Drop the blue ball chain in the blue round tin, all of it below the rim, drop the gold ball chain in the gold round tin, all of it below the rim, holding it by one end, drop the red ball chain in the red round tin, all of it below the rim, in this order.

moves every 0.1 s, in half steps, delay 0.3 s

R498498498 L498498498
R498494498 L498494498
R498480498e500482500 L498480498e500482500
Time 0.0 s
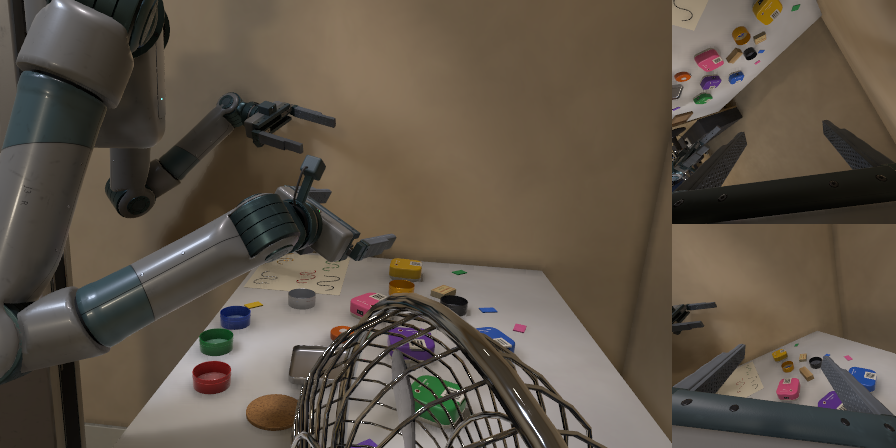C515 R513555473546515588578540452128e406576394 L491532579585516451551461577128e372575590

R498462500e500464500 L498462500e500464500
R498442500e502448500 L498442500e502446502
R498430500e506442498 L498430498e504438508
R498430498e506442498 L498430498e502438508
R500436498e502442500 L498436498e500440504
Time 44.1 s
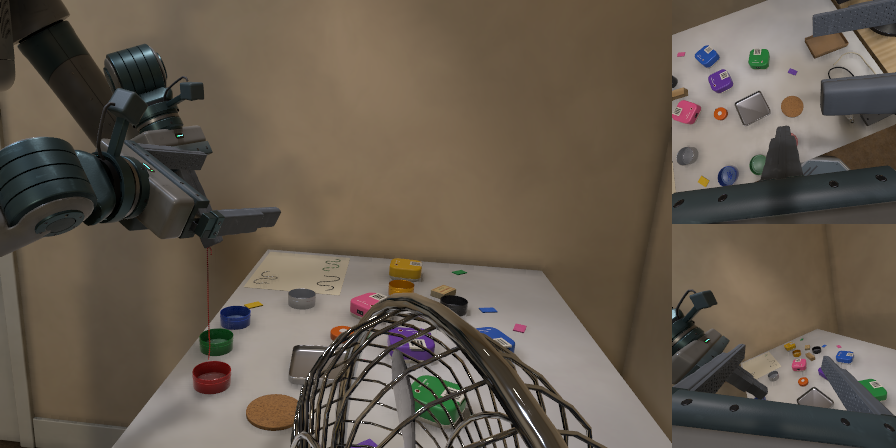C515 R471535427546515588578540452128e364556347 L459560444544588485467501406000e408549519

hold
hold
L498508502
L498520502
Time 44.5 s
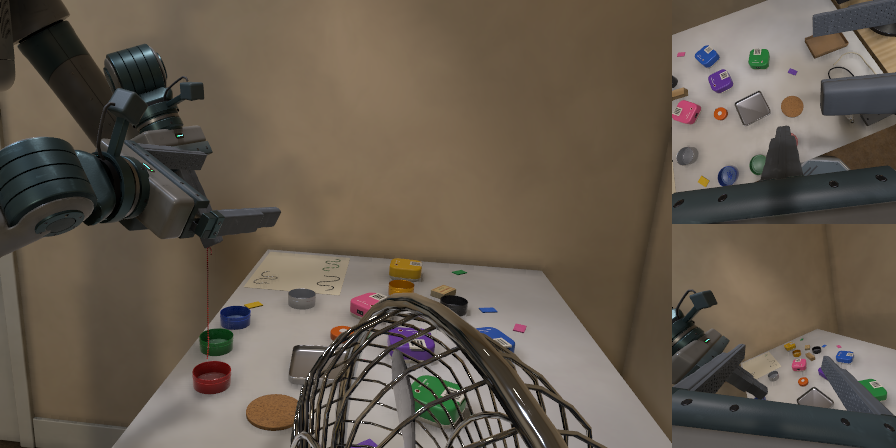C515 R471535427546515588578540452128e364556347 L459560444544588485467501406000e408549519

L498540502e483508519
L496558502500500498500e473510523
L496572502
L494582502
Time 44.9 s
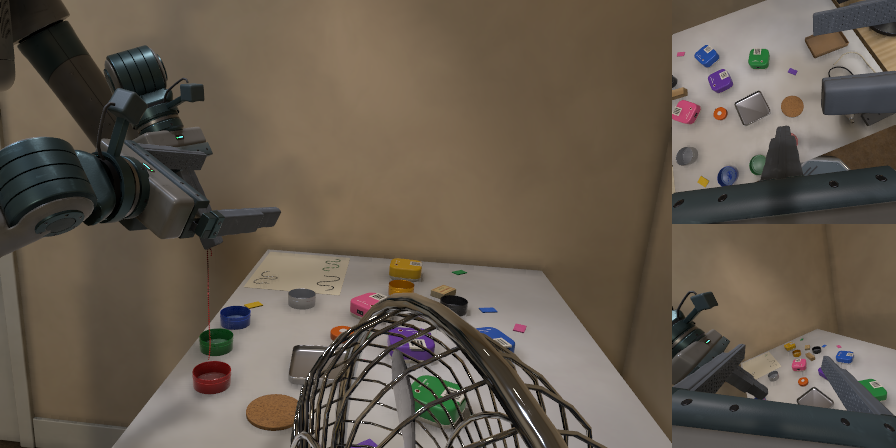C515 R471535427546515588578540452128e364556347 L459561444544588485467501406000e407550520

L494588502
L494590502
L494590504
L496590504500500500500
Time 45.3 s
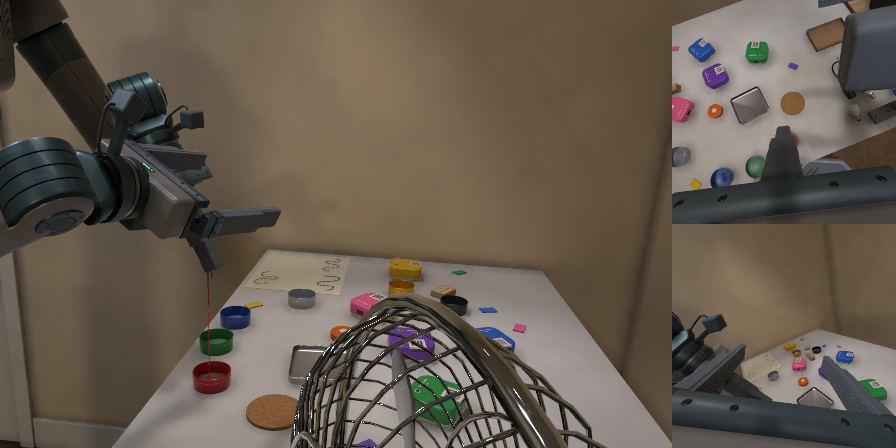C515 R471535427546515588578540452128e364556347 L459571444545588485467501406000e402552523

L496590504e465510517
L496590502e469510515
L496590502e470508513
L494590502
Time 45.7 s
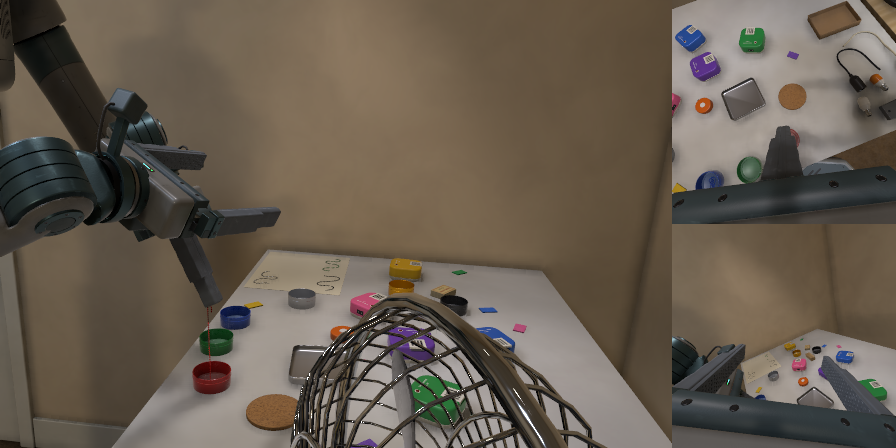C515 R471535427546515588578540452128e364556347 L459585444545588485467501406000e395554526

L494588502
L494584502
L496568502
L496550502500500498513
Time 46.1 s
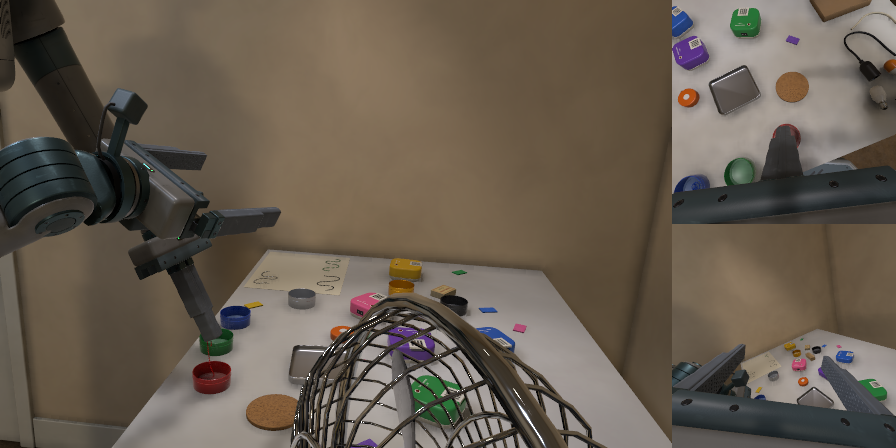C515 R471535427546515588578540452128e364556347 L459600444544588486467501406000e390556528

L498528502
hold
hold
hold
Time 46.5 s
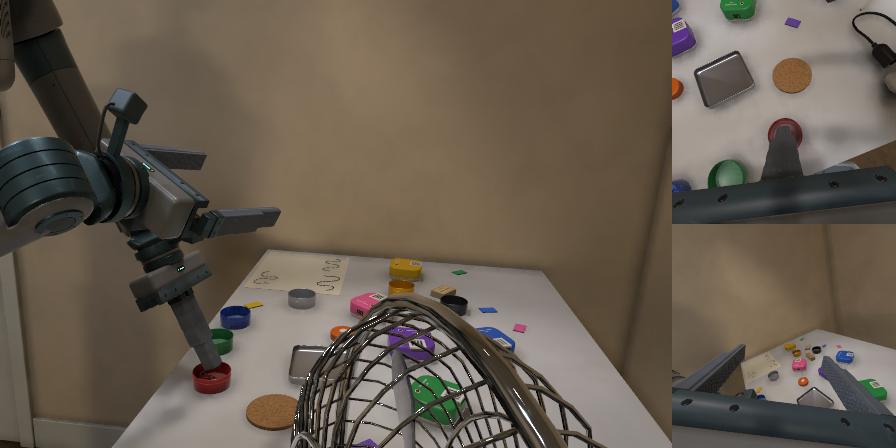C515 R471535427546515588578540452128e364556347 L459612444545588486467501406007e386557528

hold
L496490500
L494480500
L492458502
L488438504500500500516e512494512
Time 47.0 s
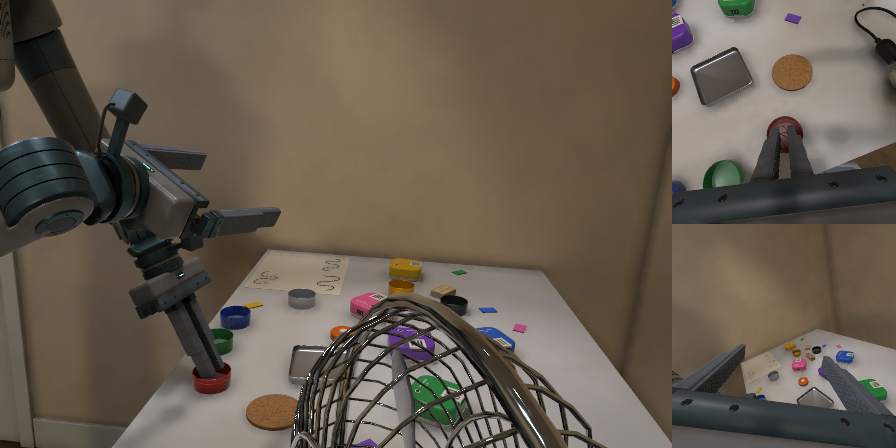C515 R471535427546515588578540452128e364556347 L458613444545588486467501406013e386558527

L476416509e513492516
L462402511500500500524e511492518
L449396516
L443394520500500500514
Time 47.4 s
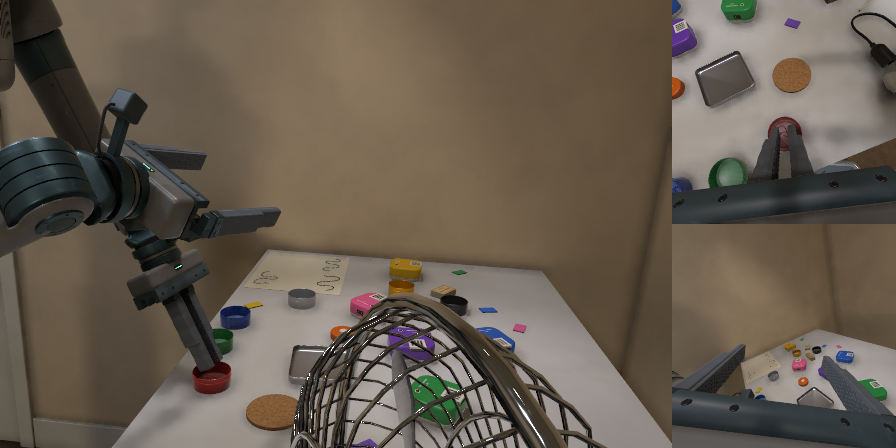C515 R471535427546515588578540452128e364556347 L458609445545588486467501406028e386557528

L445404520
L451418518500500502505
L462438513
L472458511
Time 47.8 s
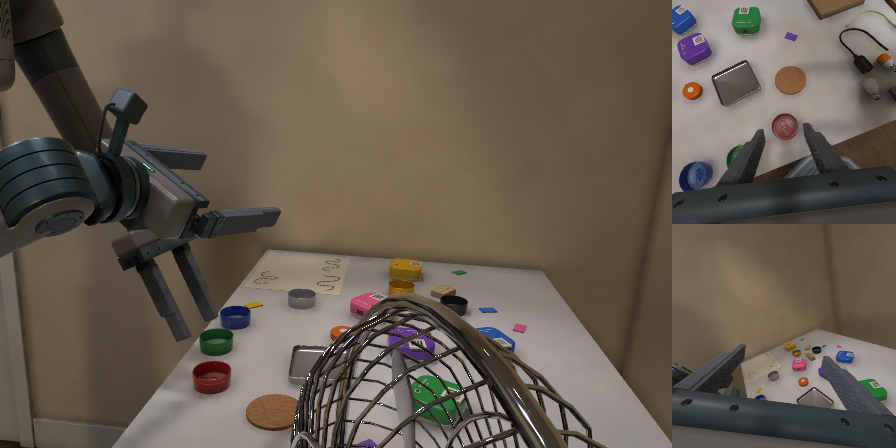C515 R471535427546515588578540452128e364556347 L451593446545588485467501406066e387556531

L484474507
hold
hold
hold
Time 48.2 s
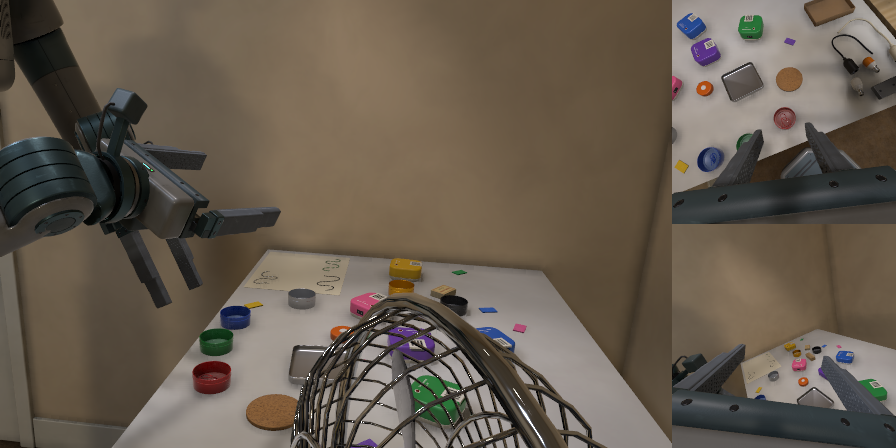C515 R471535427546515588578540452128e364556347 L445582449544588485467501406071e386556531

hold
hold
hold
hold
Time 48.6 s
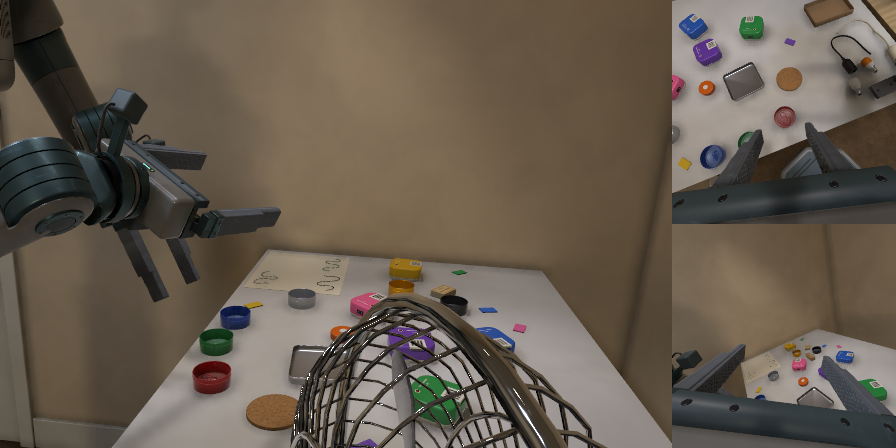C515 R471535427546515588578540452128e364556347 L444581449544588485467501406071e387556531

hold
hold
hold
hold
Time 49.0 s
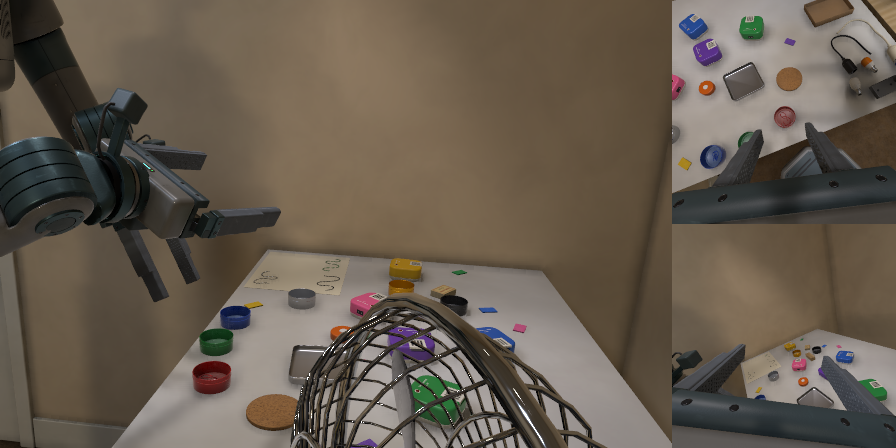C515 R471535427546515588578540452128e364556347 L444581449544588485467501406071e387556531

hold
hold
hold
hold
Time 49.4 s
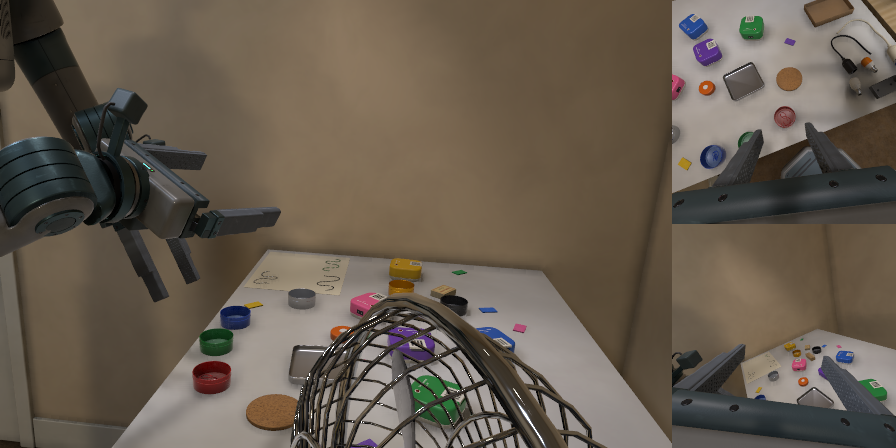C515 R471535427546515588578540452128e364556347 L444581449544588485467501406071e387556531

done
